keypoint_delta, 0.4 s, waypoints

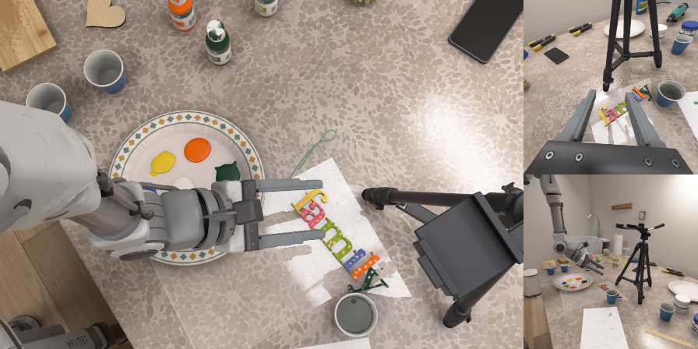R 67 770 122, 82 55 15, 5 19 -98, 51. Camera 1634, 0 98 21, 100 0 0

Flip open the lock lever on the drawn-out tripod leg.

R548541497501500497496504498
